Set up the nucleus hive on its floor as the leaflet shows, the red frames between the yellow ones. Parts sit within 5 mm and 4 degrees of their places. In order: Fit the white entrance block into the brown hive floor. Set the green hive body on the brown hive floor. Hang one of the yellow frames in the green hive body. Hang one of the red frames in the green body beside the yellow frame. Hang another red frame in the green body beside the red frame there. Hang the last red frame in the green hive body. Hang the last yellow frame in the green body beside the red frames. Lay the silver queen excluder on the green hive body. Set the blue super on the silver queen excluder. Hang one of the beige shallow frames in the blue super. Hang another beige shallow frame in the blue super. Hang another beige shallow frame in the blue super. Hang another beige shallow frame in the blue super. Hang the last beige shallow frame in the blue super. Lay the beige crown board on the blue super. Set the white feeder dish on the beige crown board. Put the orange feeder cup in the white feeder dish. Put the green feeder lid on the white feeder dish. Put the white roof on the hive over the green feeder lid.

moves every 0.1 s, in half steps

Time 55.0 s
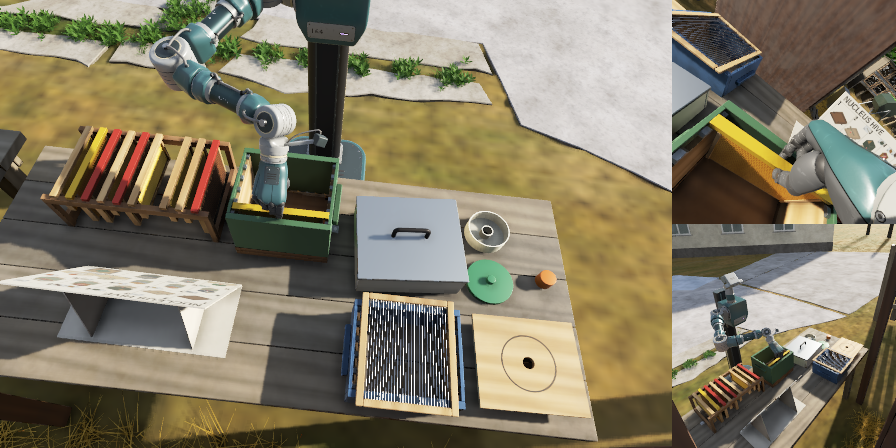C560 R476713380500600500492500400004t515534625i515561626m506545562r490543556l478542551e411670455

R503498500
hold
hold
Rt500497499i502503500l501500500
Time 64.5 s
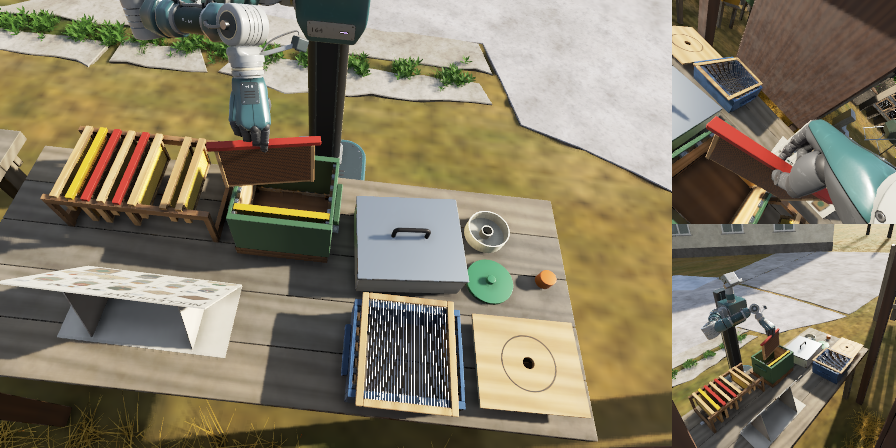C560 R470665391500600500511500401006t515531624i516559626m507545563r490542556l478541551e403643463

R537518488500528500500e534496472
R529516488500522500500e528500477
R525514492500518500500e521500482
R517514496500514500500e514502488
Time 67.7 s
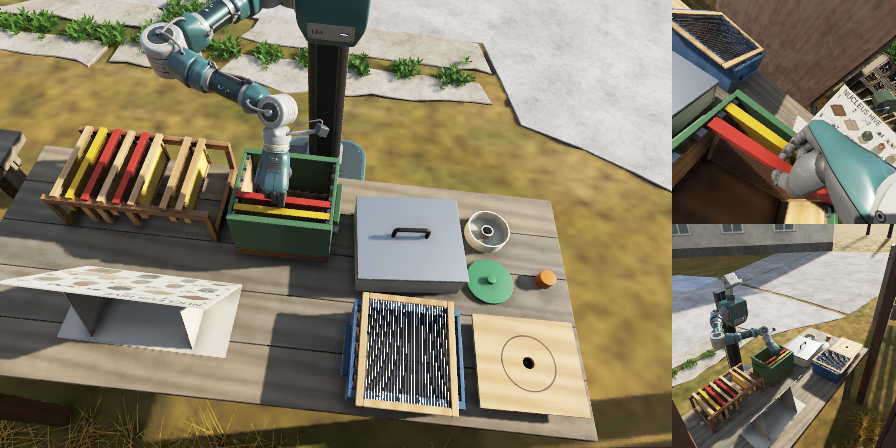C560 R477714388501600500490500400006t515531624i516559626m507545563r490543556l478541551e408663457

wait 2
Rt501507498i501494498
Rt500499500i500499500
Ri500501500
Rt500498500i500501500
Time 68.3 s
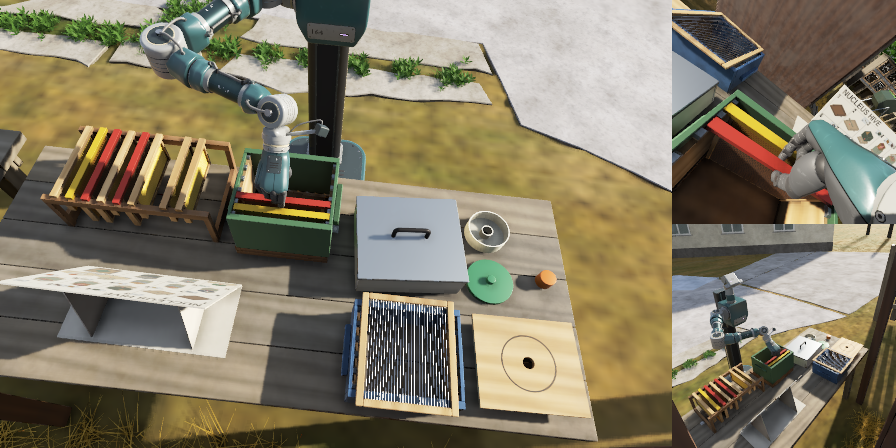C560 R477714388501600500490500400008t515529625i516561626m507545563r490543556l478541551e408663457

Rt500498500i500502500
Rt500498500i499503500
Rt500498500
Rt500499500i499503500
Rt500501500i500503500
Rt500501500i499504500
R501486502
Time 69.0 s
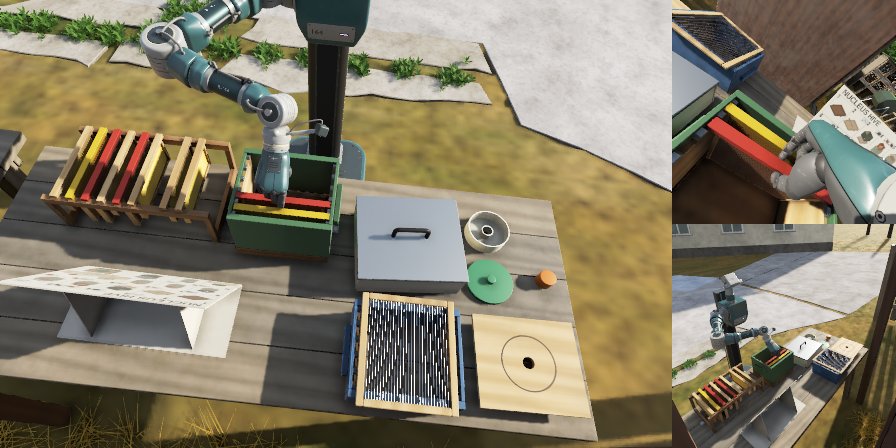C560 R477713388501600500490500400011t515528625i515563625m507545563r490543556l478541551e408663457

R501460502i499504500
R482438507500492500500i500502500
R447430518500478500500m500498503r500500503l500499502
R411448528500464500500m500499503r500499504l500498505
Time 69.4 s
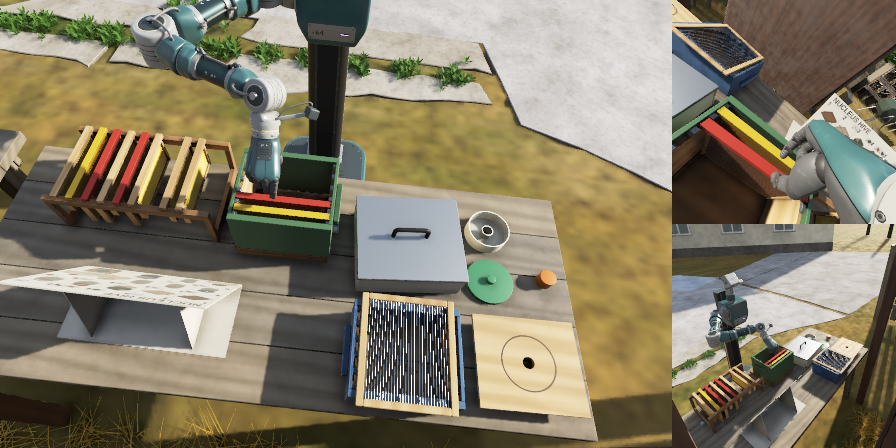C560 R470702390501600500500500400012t515528625i515566625m507544564r490542557l478541552e403659461

R388480534500452500500i500499500m500499508r500498507e409496600
R377506537500446500500m500500505e413504612
R373514538500444500500r500500504l501500502
R375514537500442500500m499500502r500500502
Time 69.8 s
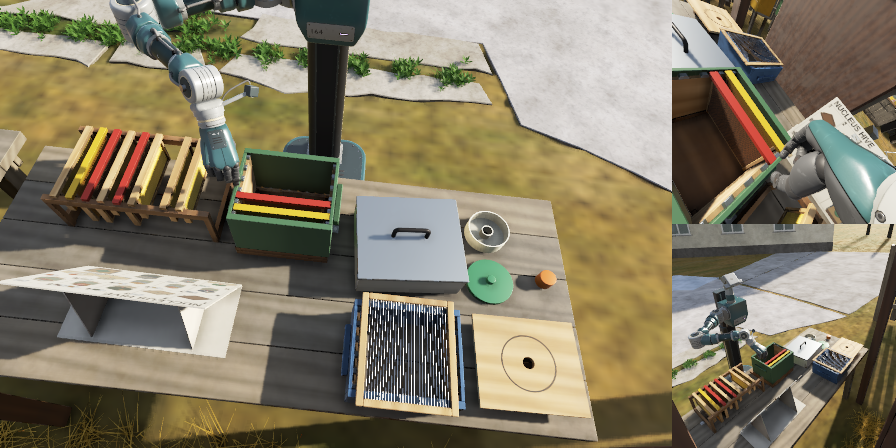C560 R444702397501600500536500407011t515528625i515565625m507544570r490541563l478539557e386659482

R375514537500440500500m499500502r500500502l500500502
R375514537500438500500r500500502l500500502
R373516538500438500500m500500502r500500502
R375516537498438501500m500500502l501500501
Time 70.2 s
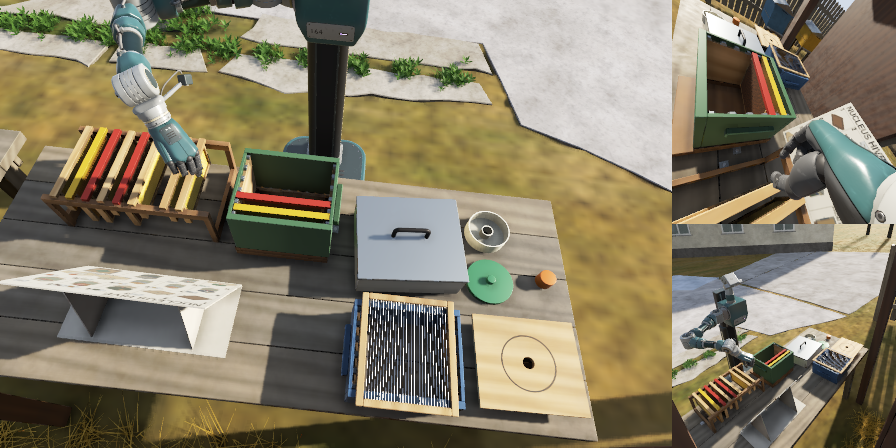C560 R418705404502600500571499430011t515528625i515565625m506543572r490541566l478539559e379662497

R376514539498440501500m500500502
R376514539500440500500m500500502
R375514537501440502500e509504477
R377516537501442502500e514498457
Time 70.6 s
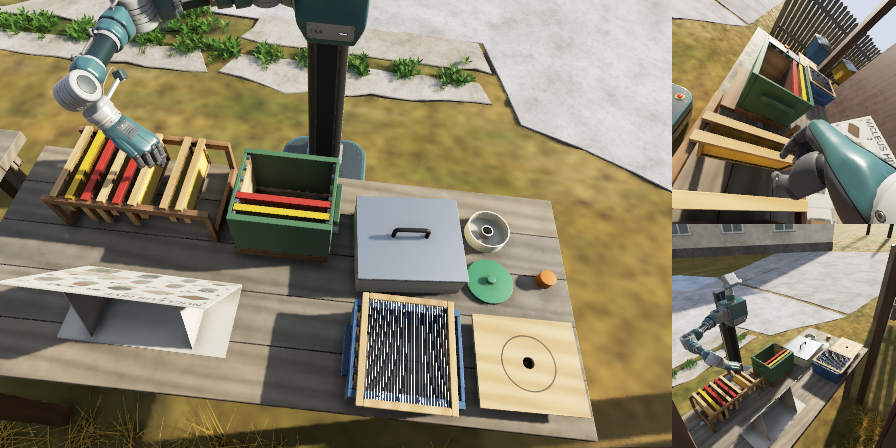C560 R395708410502600499591498460011t515528625i515565625m506543574r490541566l479539559e379664498

R380514535500446503500
R402522530501456502500
R441534520501472502500
R475534511501486502500
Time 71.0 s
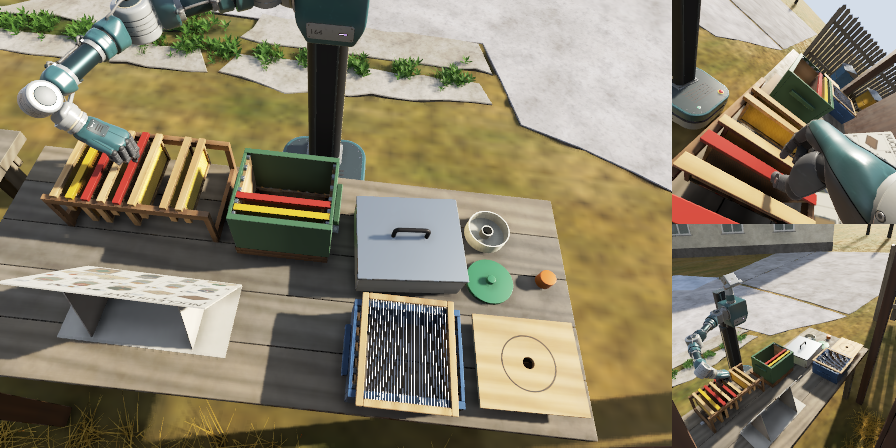C560 R375713416503600499599497488011t515528625i515565625m506543574r490541566l479539559e383664489

R494518505
R503504503
hold
hold
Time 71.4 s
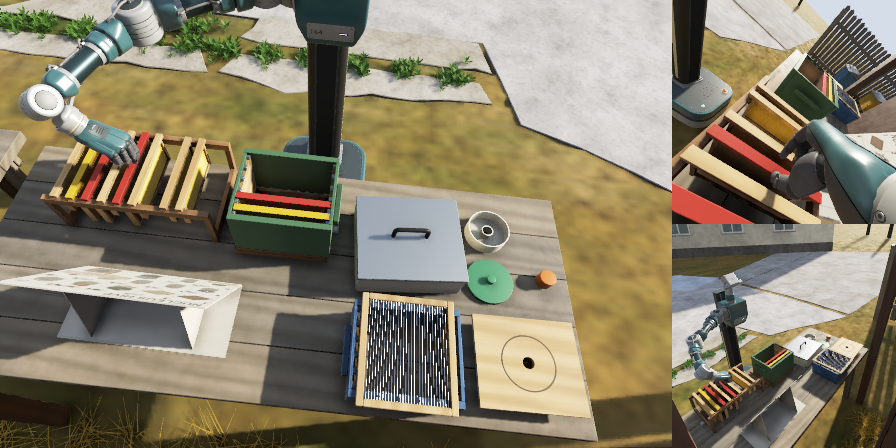C560 R374716416502600499600498490011t515528625i515565625m506543574r490541566l479539559e383665488

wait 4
R503498500
hold
hold
hold
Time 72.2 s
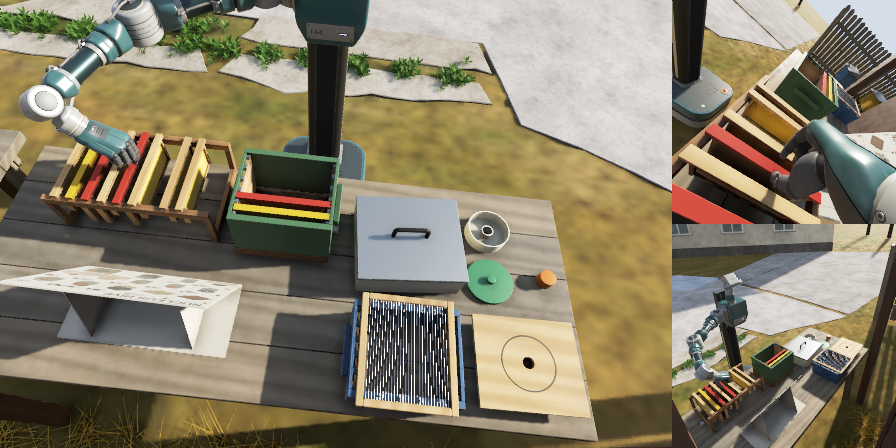C560 R374716416502600499600498490011t515528625i515565625m506543574r490541566l479539559e384665487

R504512505500500503500t500499500i500501500
R502526506
R502532506
R503526503
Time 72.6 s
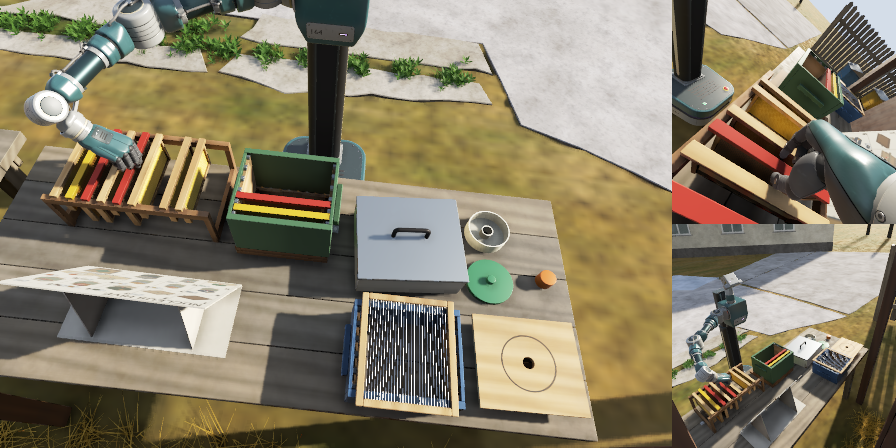C560 R374721416501600499600499490012t515527625i515566625m506543574r490541566l479539559e384667488

R504516502
hold
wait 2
Rt500505500i500496500
Rt500506500i500495500
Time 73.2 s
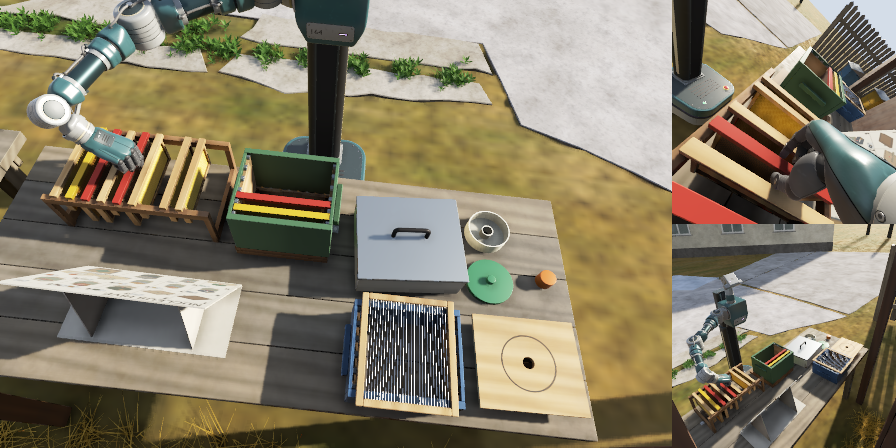C560 R374723416501600499600499490012t515527625i515566625m506543574r490541566l479539559e384668488

Rt500506500i500495500
Rt500505500i501495500
Rt500502499i500498499
R503498503t501507498i501493498m500500499r500500499l500500499
Rt501512496i502489496m500500497r500500497l500500497
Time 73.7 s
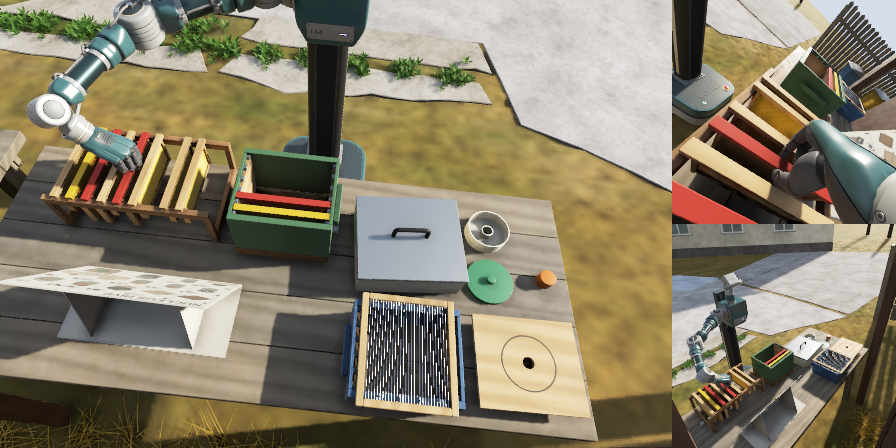C560 R374723416501600499600499490005t515532625i516561625m506543574r490541566l479539559e384668488

Rt501514496i502487496
Ri502487496m500500497r500500497
Rm500500497r500500497l501501498
Rm500500497l501501498
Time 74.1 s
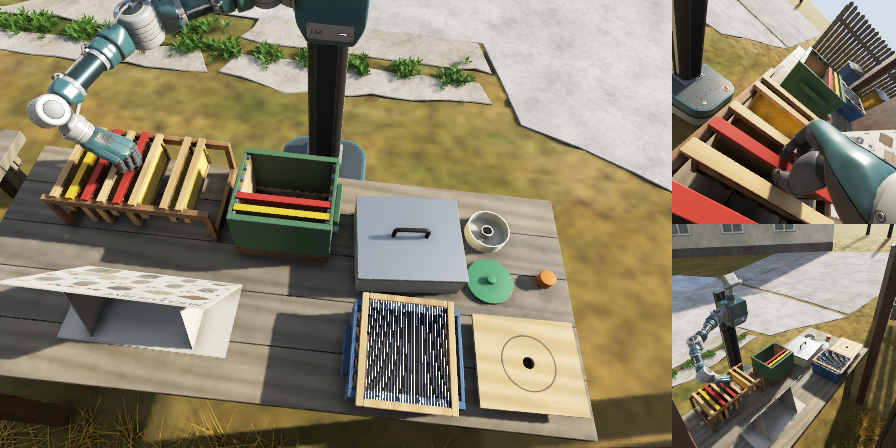C560 R374723416501600499600499490004t515533624i516561625m506544570r490541562l479540555e384668488

Rm500500497r500500497l501501498
Rm500500497r500500497l500500498
R503496503
R504490502m500500497r500501497l500500498
R504480502
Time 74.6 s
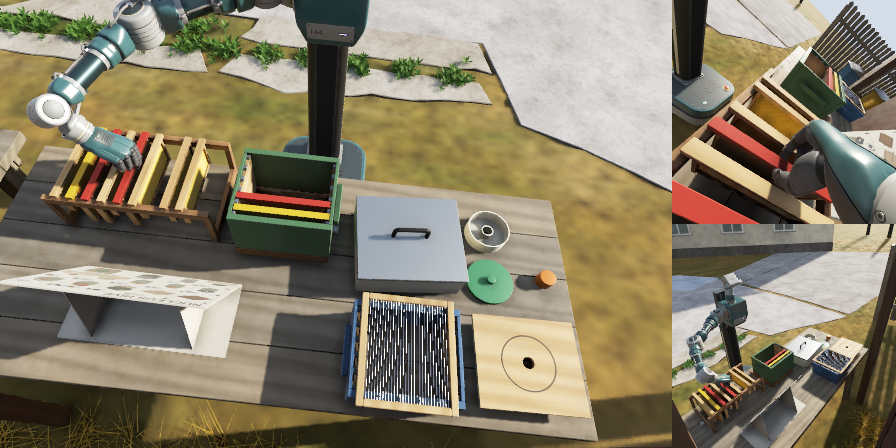C560 R374722416501600499600499490004t515533624i516561625m506544566r490541558l479540553e384668488

R504466502m500500497l500501498
R503450503
R503436503m500501498r499501499l500501499
R504424502
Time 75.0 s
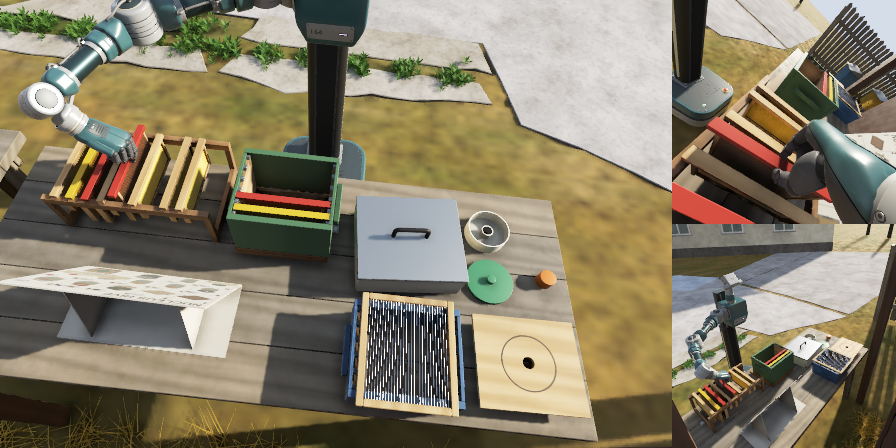C560 R374713416500600499600499490004t515533624i516561625m507544563r490542557l478541551e383665488

R504410502e502464490
R507398502501502502500
R511390501
R518390500500506500500
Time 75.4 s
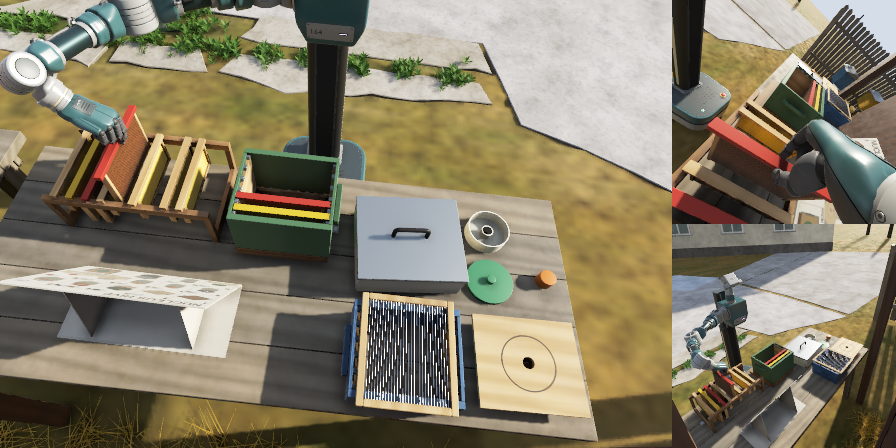C560 R374694416500600499599500490005t515533624i516561625m507545563r490542556l478542551e383657488

R526390497500508500500
R536394496500512500500
R547402494500518500500e503466500
R557414494500524500500
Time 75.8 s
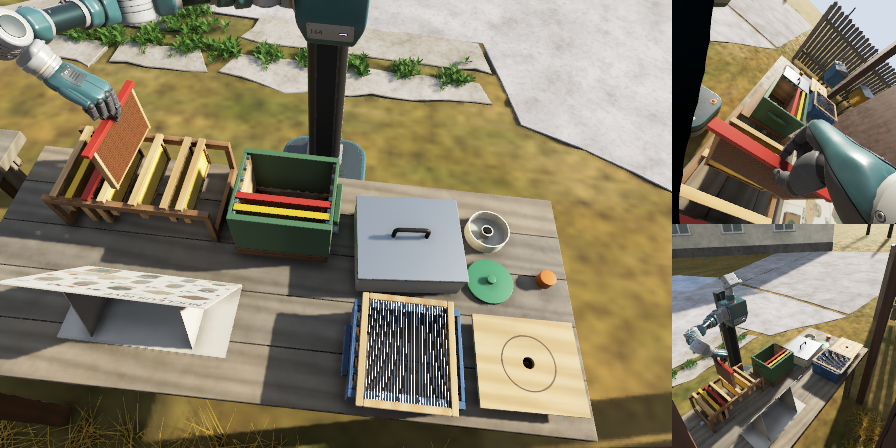C560 R379675415500600499599500483005t515533624i516561625m507545563r490542556l478542551e384651487

R566426492500528500500
R576440488500530500500
R585454486500534500500
R589466485500538500500
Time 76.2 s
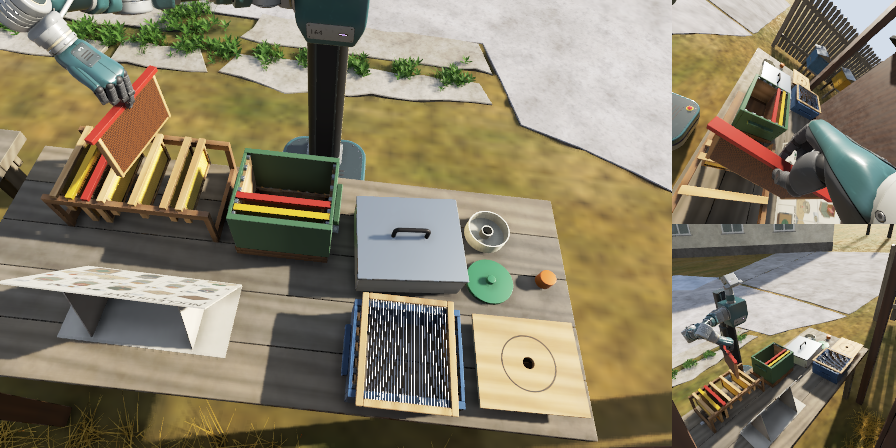C560 R395660413500600500592500461005t515533624i516561625m507545563r490542556l478542551e383648490

R591478487499540498500
R591486487499540498500e494496515
R591494487499540498500e496494508
R591496484500540500500t503513496r500501499e502492499
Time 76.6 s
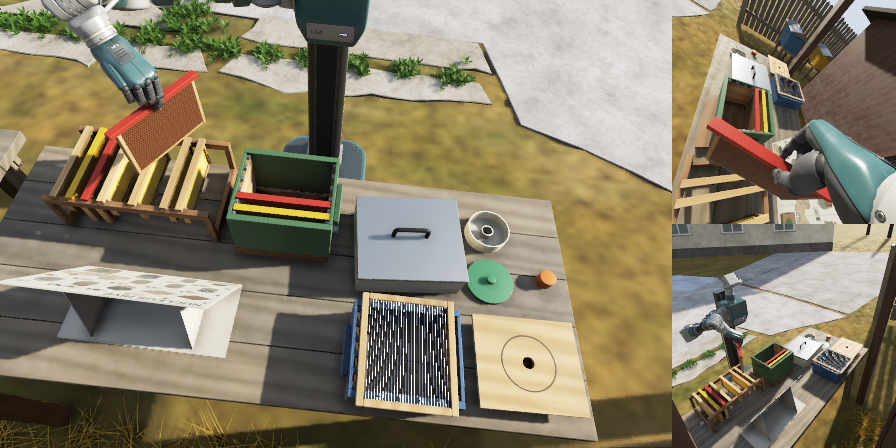C560 R413657410500600500578500437005t515533624i516561625m507545563r490542556l478542551e382647493

R591500484500540500500e503494495
R589502485499540498500
R591502487499540498500
R589502485499540498500
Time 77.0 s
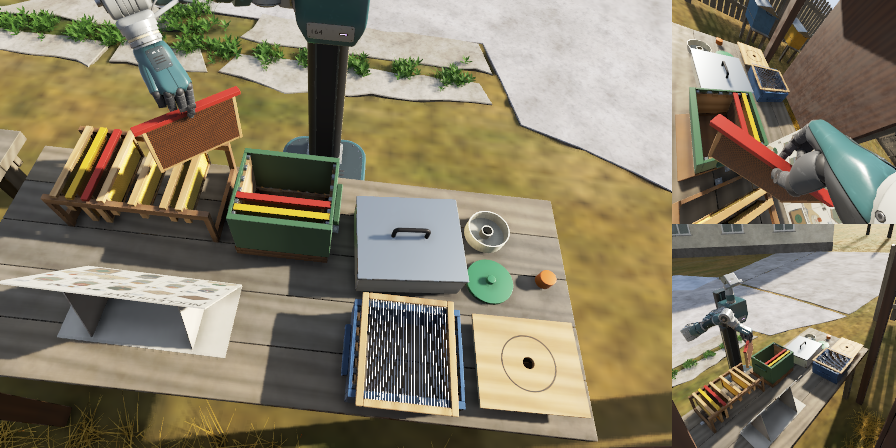C560 R431658406500600500557500418005t516533624i516561625m507545563r490543556l478542551e383645490

R589502485500540500500
R591502487500540500500e525476461
R592502485500540500500e531470456
R592504485499540498500t500513496e539470449
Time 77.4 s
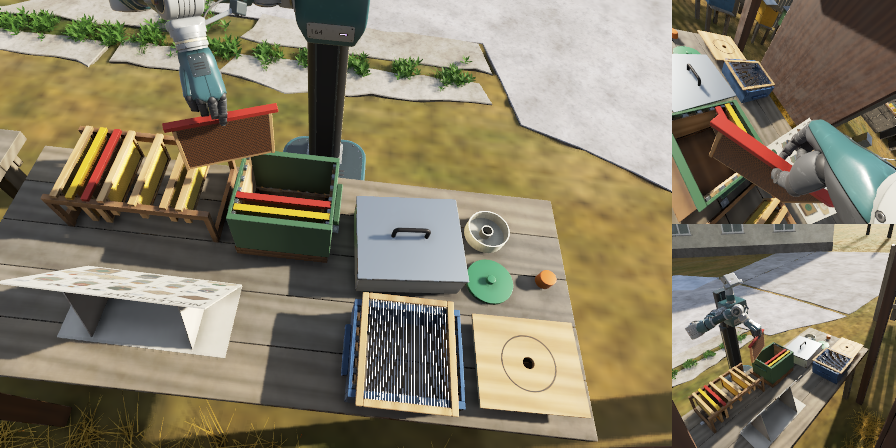C560 R449659403500600501533501405005t516533624i516561625m507545563r490543556l478542551e389640482

R592508485499538498500e546474443
R589514485500536500500e551476442
R582520486500534500500e552478446
R572524489500530500500e550480453
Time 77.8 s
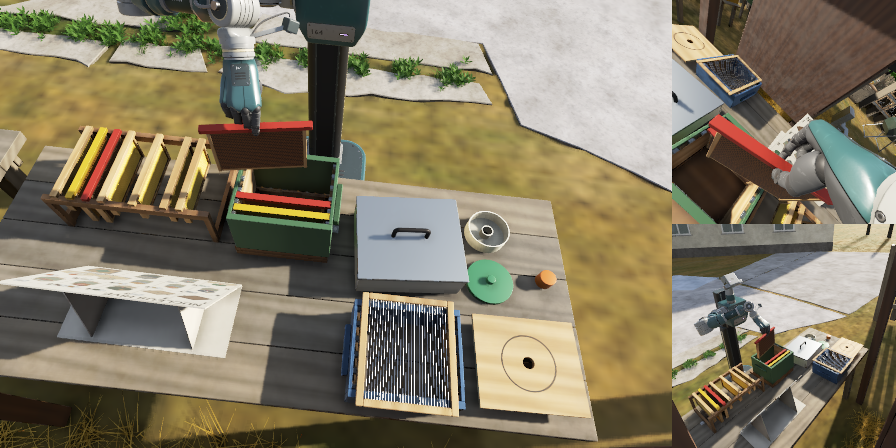C560 R467662399500600501508501400005t516533624i516561625m507545563r490543556l478542551e399635470

R559526492499524498500
R547524494499520498500
R536524496500514500500
R526522497500510500500
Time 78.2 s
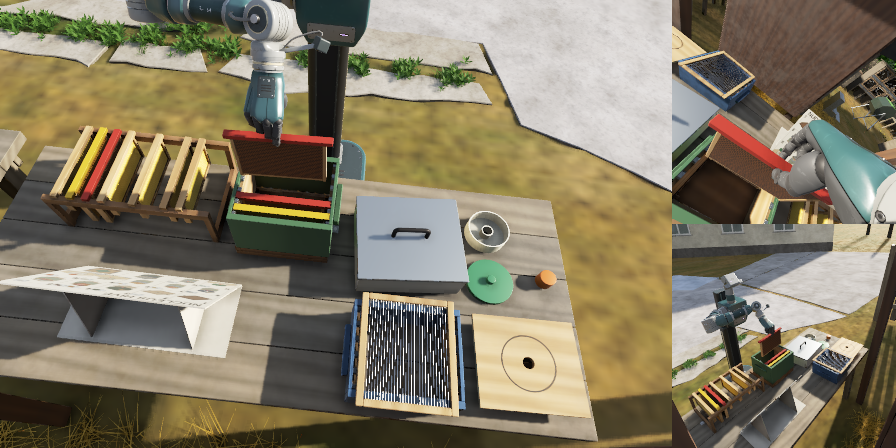C560 R477668398501600501493501400005t516533624i516561625m507545563r490543556l478542551e407633463

R516518500
R507512502
hold
hold
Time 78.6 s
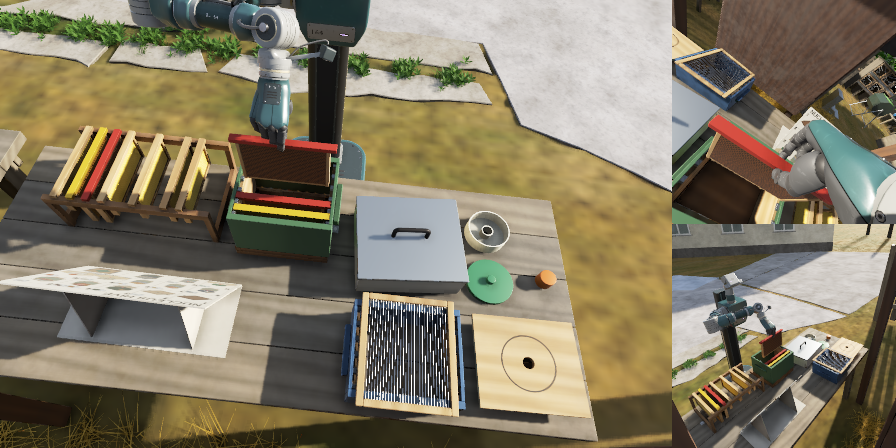C560 R479671397501600501491501400005t516533624i516561625m507545563r490543556l478542551e408634462

hold
R500524503e492508499
R497552503e490518498
R497586503e489536496
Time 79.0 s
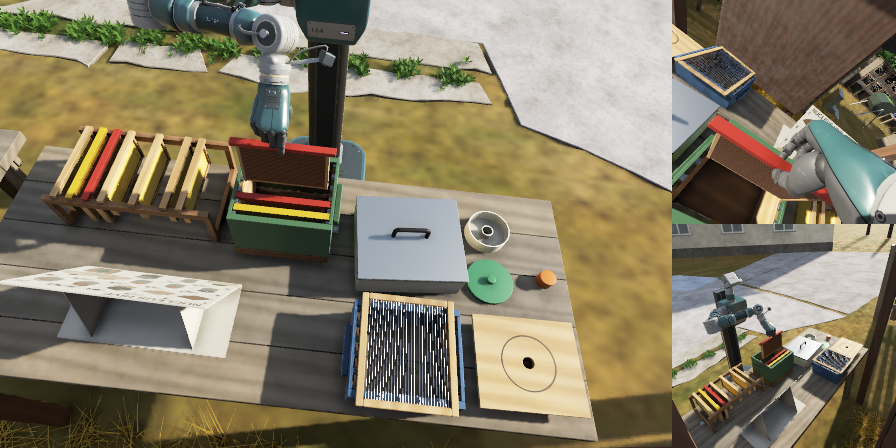C560 R478675397501600501491501400005t516533624i516561625m507545563r490543556l478542551e407636461

R501606502e492550494
R503616503e494554492
R503614503
R504602505
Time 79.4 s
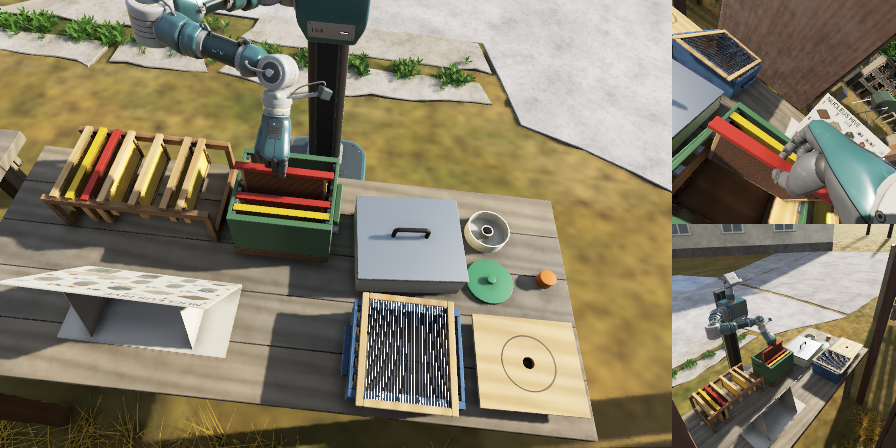C560 R478698397501600501491501400005t515533624i516561625m507545563r490543556l478542551e405646460

R503586503
R503560503
R501538502
R504514502
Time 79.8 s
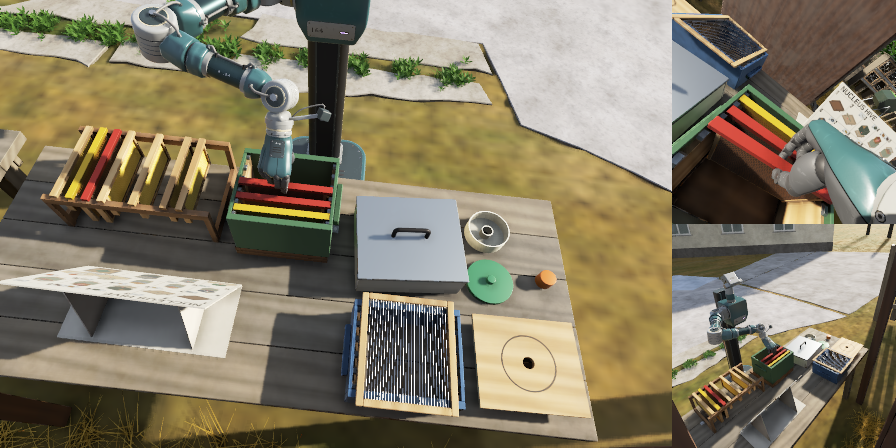C560 R478712397501600501491501400005t515533624i516561625m507545563r490543556l478542551e405654459

hold
R501498502
hold
R501498502
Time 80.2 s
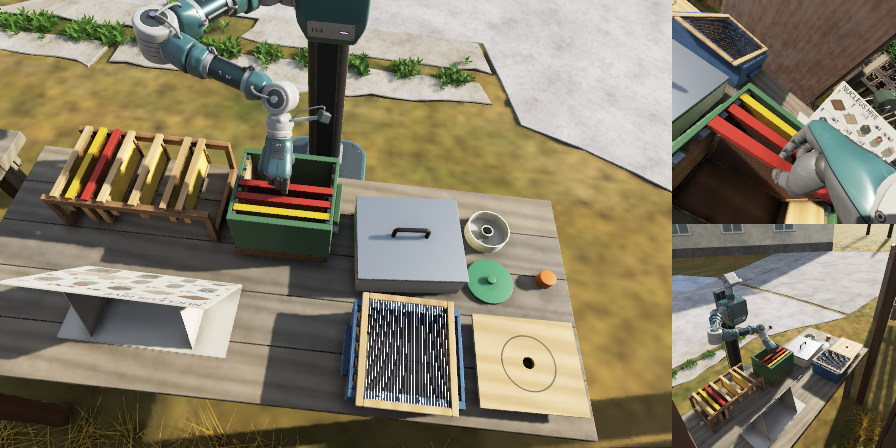C560 R478713397501600501491501400005t515533624i516561625m507545563r490543556l478542551e405654459

hold
hold
R503500500
R502504499e500494500
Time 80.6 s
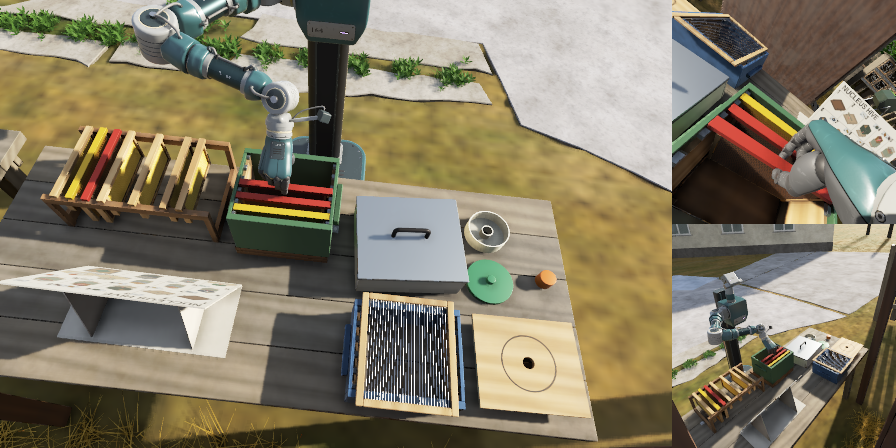C560 R478713397501600501490501400005t515533624i516561625m507545563r490543556l478542551e405654459

Re500496500
hold
hold
hold
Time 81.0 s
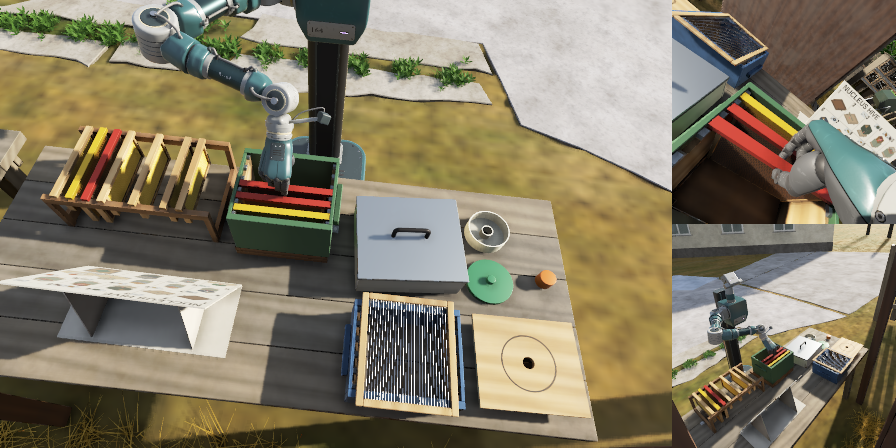C560 R478714397501600501491501400005t515533624i516561625m507545563r490543556l478542551e406653459

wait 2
Rt501506498i501493498
Rt500501500i500499500
Rt500499500i500501500
Rt500499500i500502500
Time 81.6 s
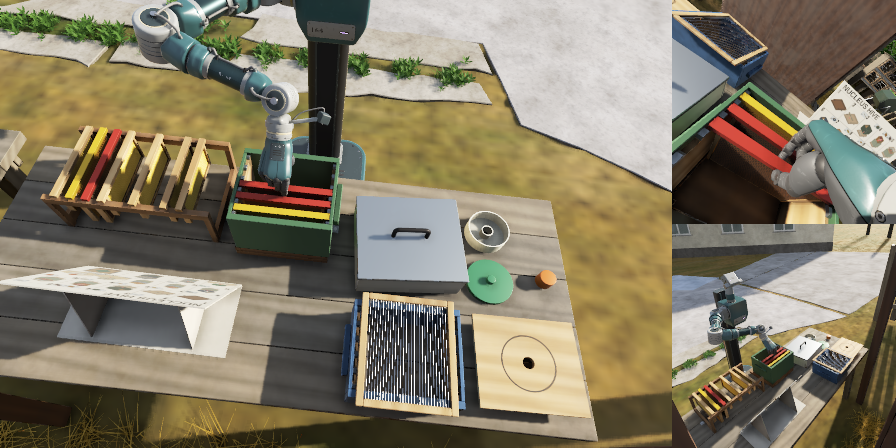C560 R478714397501600501490501400007t515531625i516562626m507545563r490543556l478542551e405654459

Rt500498500i500502500
Rt500498500i500503500
hold
Rm500500502r500499502l500499501
Ri499501500
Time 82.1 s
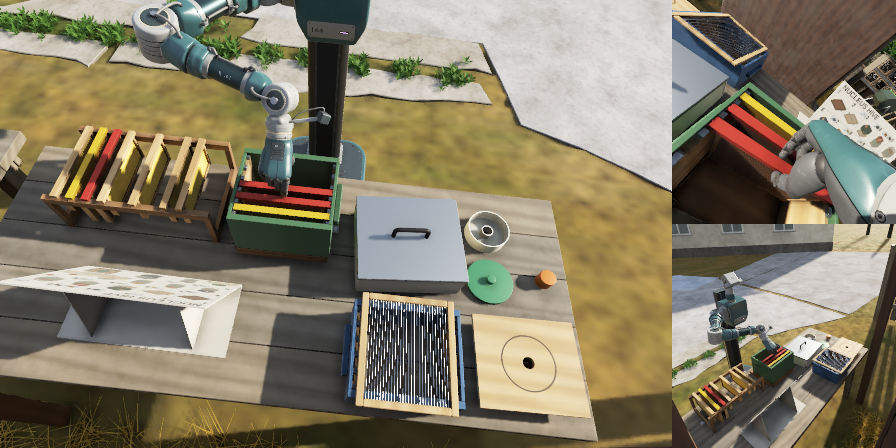C560 R478714397501600501491501400010t515529625i516564626m507545564r490542557l478541551e405653459

Rm500498503
R501486502i499501500m500500502r500500502l501500502
R500458503m500500502
R480436507501506502500m500500502r500499502l501499503
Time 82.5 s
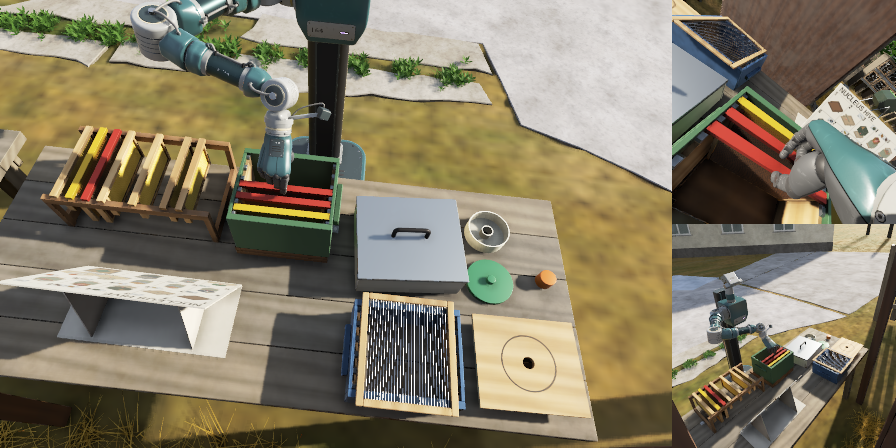C560 R478708397501600501490501400011t515529625i515566626m507544566r490542559l479541553e405652459

R441430513501520502500m500499505r500499504l500499504
R402450520500534500500m500500505r500499505l500499504e450476552
R379480523500542500500m500500505r500499505l500499504e443488563
R368504527500546500500m499501503
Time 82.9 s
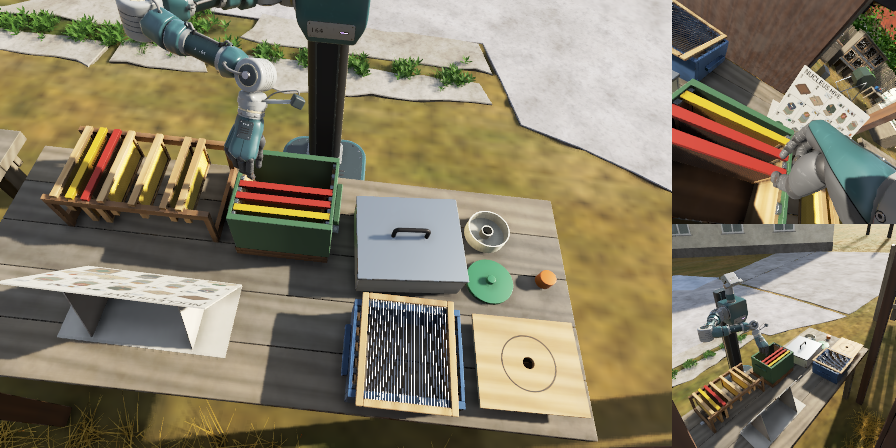C560 R457701401501600501467501406011t515529625i515566626m507543572r490540564l478539558e396647469

R366514526501550502500
R367512525500550503500m500500502r500500501l501500501
R367512525500550503500m500500502e462512561
R368512527501552502500e465506561
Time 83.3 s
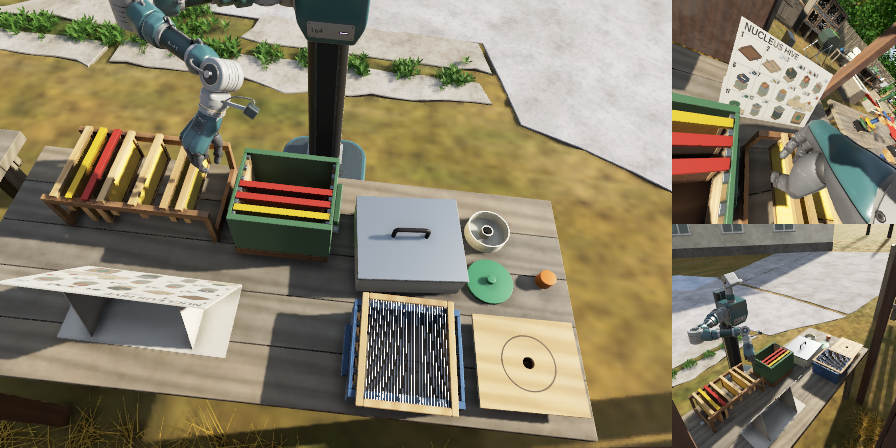C560 R429703406501600500436501423011t515529625i515566626m506543574r490540566l479539559e386650482

R366514526501552502500e469506560
R366514526501552502500e474510556
R366512526500552503500
R366510526500552503500
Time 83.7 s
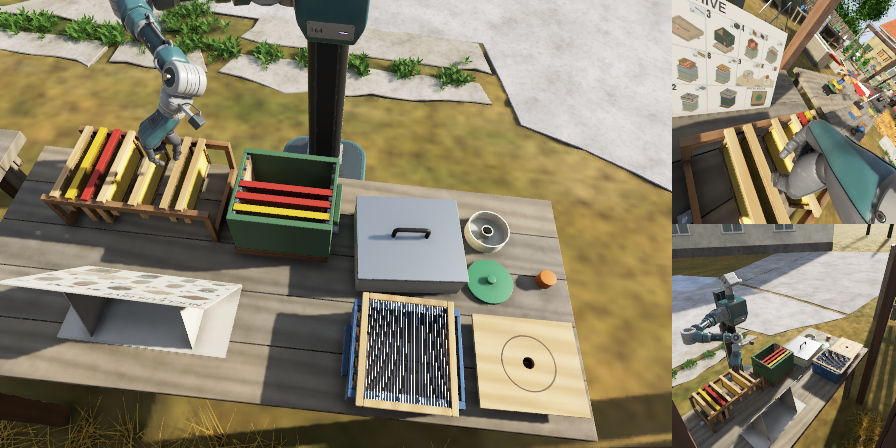C560 R401706411501600500412501452011t515529625i515566626m506543574r490540566l479539559e381652494

R367512525500552503500
R367512525500550500500
R367512525500550500500e494502521
R368512527501548502500
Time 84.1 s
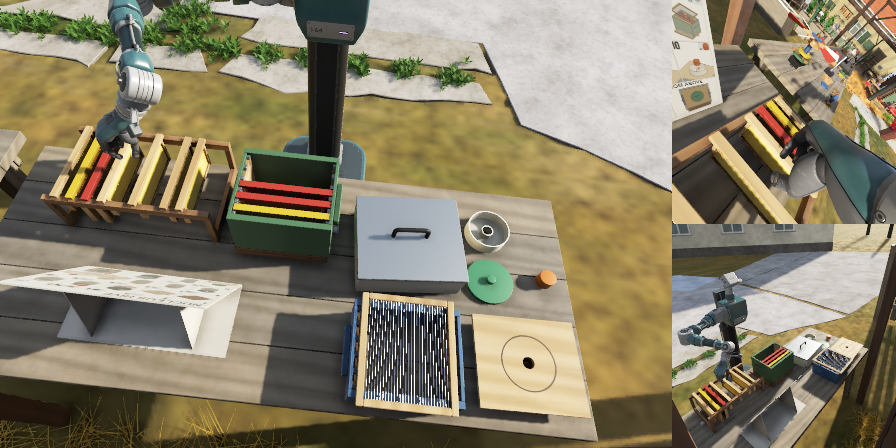C560 R373709415502600500401502486011t515529625i515566626m506543574r490540566l479539559e379654500

R370512525500546503500
R395520520500536503500
R433534514500524503500
R472532507
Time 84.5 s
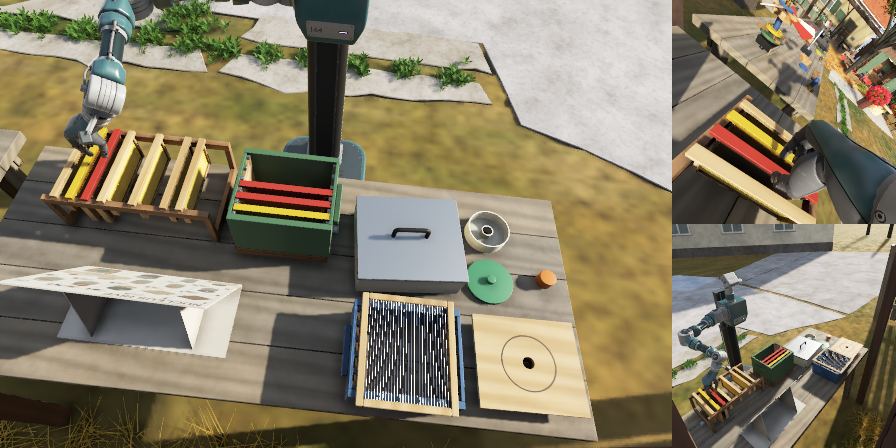C560 R354715419501600501400501508011t515529625i515566626m506544574r490540566l479539559e378656500

R493518504498504501500
hold
hold
hold
R504512502t500498500i500501500
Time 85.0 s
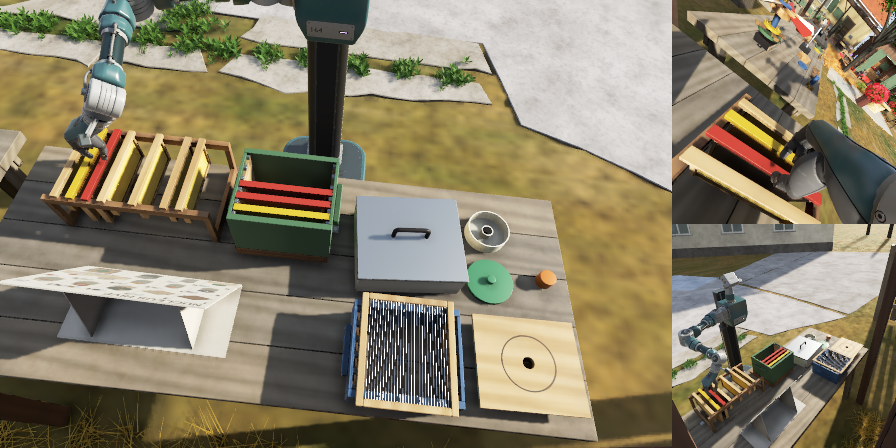C560 R354716419501600500400501509011t515529625i515566626m506544574r490540566l479539559e378656500

R505528503
R505532503
R504526502
R504514502
